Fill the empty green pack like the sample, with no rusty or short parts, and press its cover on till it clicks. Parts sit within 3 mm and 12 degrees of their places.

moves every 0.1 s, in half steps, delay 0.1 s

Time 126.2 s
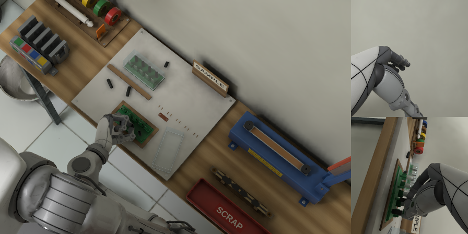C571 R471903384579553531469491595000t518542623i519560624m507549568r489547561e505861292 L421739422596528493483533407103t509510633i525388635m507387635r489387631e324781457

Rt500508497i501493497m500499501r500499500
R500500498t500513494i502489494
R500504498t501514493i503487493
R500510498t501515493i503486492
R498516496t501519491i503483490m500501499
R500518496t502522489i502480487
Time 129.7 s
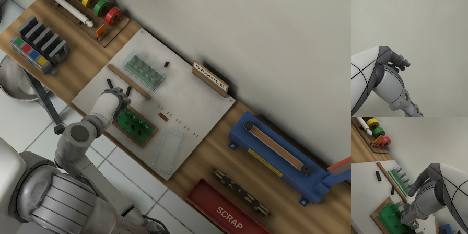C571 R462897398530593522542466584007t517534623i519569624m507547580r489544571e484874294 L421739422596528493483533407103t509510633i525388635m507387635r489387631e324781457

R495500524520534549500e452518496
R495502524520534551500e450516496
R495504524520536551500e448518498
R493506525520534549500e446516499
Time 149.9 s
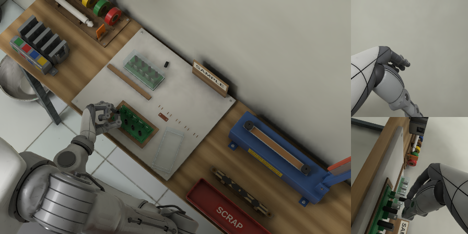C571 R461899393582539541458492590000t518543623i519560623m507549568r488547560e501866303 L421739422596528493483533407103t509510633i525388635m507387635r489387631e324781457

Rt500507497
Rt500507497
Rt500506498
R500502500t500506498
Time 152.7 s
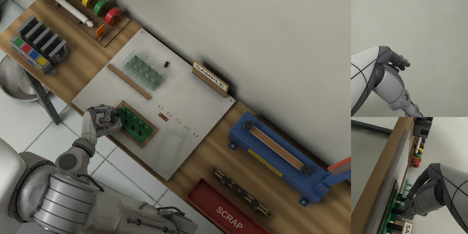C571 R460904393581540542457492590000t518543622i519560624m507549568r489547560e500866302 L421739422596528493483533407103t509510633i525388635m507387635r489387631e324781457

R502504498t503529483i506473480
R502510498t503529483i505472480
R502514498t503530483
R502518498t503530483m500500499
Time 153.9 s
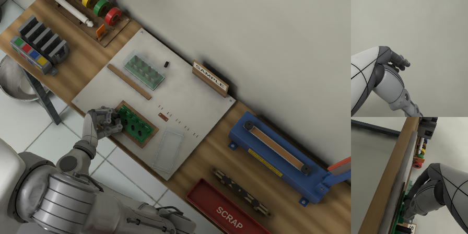C571 R460908393581540542457491590000t518543623i519561624m507549568r489547560e500866302 L421739421596528493483533407103t509510633i525388635m507387635r489387631e324781457

Rt504531482
Rt503524488i505477486
R502506498t501509497i502492496
R504498500t500499500i500501500
hold
R502498500t500498500
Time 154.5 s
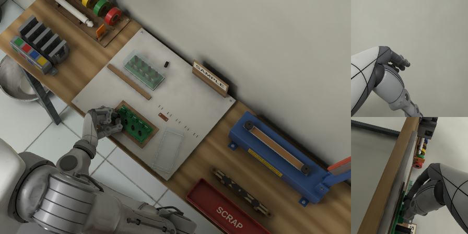C571 R461908393581541542457492590000t518542623i519562624m507549568r489547560e500866302 L421739422596528493483533407103t509510633i525388635m507387635r489387631e324781457

R498496498i500501500
R497494496t500498500i500502500
R493490493t499495500i499506500m500500501r500500501
R489486493t500498500i500501500m500499506r500498505
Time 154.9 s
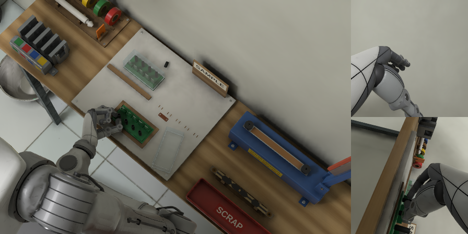C571 R460907392581540542457492590001t518539623i519564624m507549568r489547560e499867302 L421739422596528493483533407103t509510633i525388635m507387635r489387631e324781457

R485480492t499496500i499503500
R485472490i500501500m500500506r500499506
R496464483502504502500t499495499i499504499m499500506r500499506
R511460477507510509500t499493499i499507499m500500502r500499506e508494485
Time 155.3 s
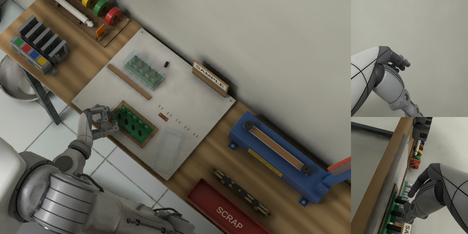C571 R458901390581541541458491591006t517535623i518567624m507548575r489545567e498867300 L421739422596528493483533407103t509510633i525388635m507387635r489387631e324781457

R523464473518522520500t499491500i499509500m500500502e501498474
R534470470526536531500t498489500i498511500m500500502e486506464
R534478472532542536500t498489500i499511501m500499504e477510461
R531482476534544536500t498489503i499511504e470512466
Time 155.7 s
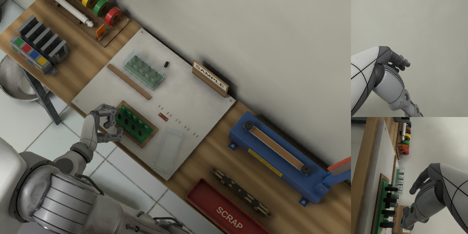C571 R464895384580552531484469594024t515523622i517580624m507547579r489544571e497867293 L421739422596528493483533407103t509510633i525388635m507387635r489387631e324781457

R531484478534546536500t498490506i500511508e466514468
R531486478534544538500t498492506e465514470
R531488478534544538500t499494504e465514470
R533488476534546538500e465512472
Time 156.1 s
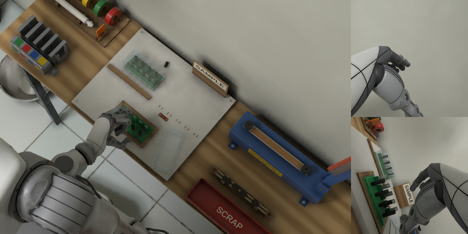C571 R471893379570568521526448582040t513513629i517591632m507547580r489544571e490870286 L421739422596528493483533407103t509510633i525388635m507387635r489387631e324781457

R533490476534546538500t500499500e448516461
R531492478534544538500t500499501e435518454
R531492476532544536500
R533492476532544536500
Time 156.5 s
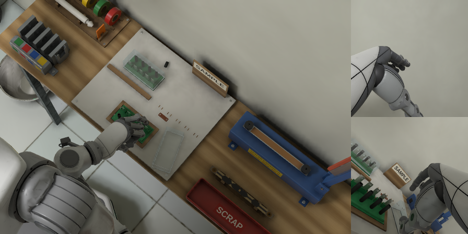C571 R477891374554582518565445553041t512511630i517591632m507547580r489544571e478873277 L421739421596528493483533407103t509510633i525388635m507387635r489387631e324781457

R533494478534544538500e437510470
R535494478534544538500e421512468
R535496476534544538500e430510477
R535498474534546538500e445506485
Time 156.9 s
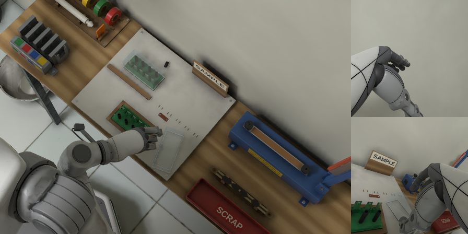C571 R484891370536590525590460515041t512511630i517591632m507547580r489544571e465875271 L421739422596528493483533407103t509510633i525388635m507387635r489387631e324781457

R535498474532544538500e451504490
R535500476532542536500e454506494
R533504478528540532500e460506497
R530506482523534527500
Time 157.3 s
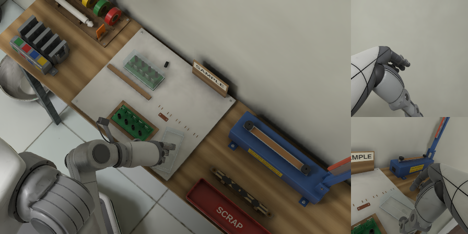C571 R491891366520590538597487479041t512511630i517591632m507547580r489544571e455875268 L421739422596528493483533407103t509510633i525388635m507387635r489387631e324781457

R528510485518524520500
R525516491510516513500
R515512494505508507500
R504502497
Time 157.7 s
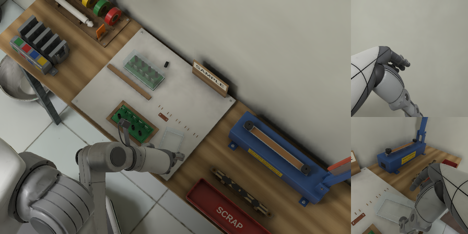C571 R496894364515589544594501466041t512511630i517591632m507547580r489544571e452875268 L421739422596528493483533407103t509510633i525388635m507387635r489387631e324781457

R500498498
hold
R500502500
R503514508500500498500
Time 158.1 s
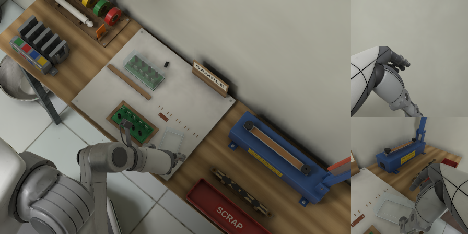C571 R496894364515589544594500466041t512511630i517591632m507547580r489544571e452875268 L421739422596528493483533407103t509510633i525388635m507387635r489387631e324781457

R506528519
R508538519e508504515
R506538515500502498500e507502509
R501530506e502502504
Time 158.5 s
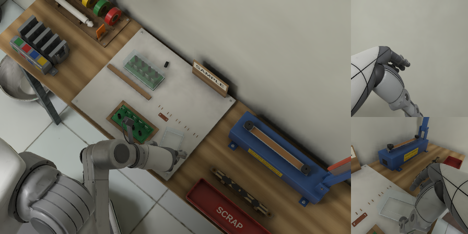C571 R497901368517588543594499465041t512511630i517591632m507547580r489544571e453876270 L421739422596528493483533407103t509510633i525388635m507387635r489387631e324781457

R500522502
hold
R500502498
hold
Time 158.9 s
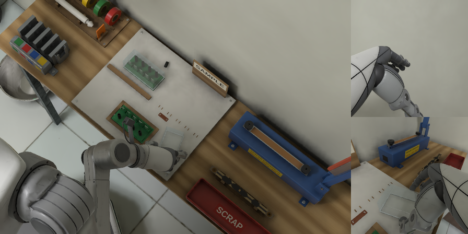C571 R497905369517588543594499465041t512511630i517591632m507547580r489544571e452876270 L421739422596528493483533407103t509510633i525388635m507387635r489387631e324781457

Rt501503497i500497497
Rt502507493i500493493
Rt502509492i500491492
Rt501505499i500498500
Rt499503502i500497502m500500497r500500498
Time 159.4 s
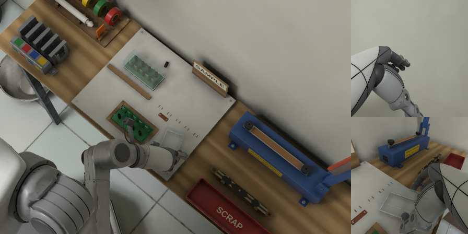C571 R497904368517588543594499465032t514517624i516585625m507547580r489544571e452876270 L421739422596528493483533407103t509510633i525388635m507387635r489387631e324781457

Rt499502503i500496502r500500497
R500498498t500503500i501494499m500500496r500500497
R500494498t500505499m500500497r500500497
R500490498t500505498m500500497r500500497
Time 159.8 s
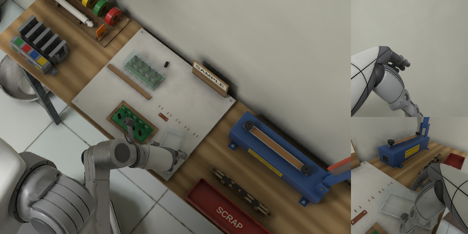C571 R497904368517588543594499465032t514517626i517584627m507547576r489544568e452876270 L421739422596528493483533407103t509510633i525388635m507387635r489387631e324781457

R498484498t500505499m500500497r500500497
R498480498t500504499i500496499m500500497r500500497
R500476498t500504500m500500497r500501497
R500476498
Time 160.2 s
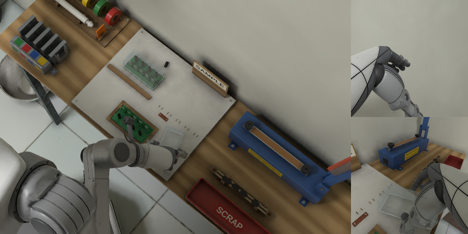C571 R497900368517588544594499465032t514517626i517583627m507547572r489544564e452877271 L421739422596528493483533407103t509510633i525388635m507387635r489387631e324781457

R498478498t500505499m500501498
R498484498t500505499m500501498r500501499e507500505
R500492498
hold
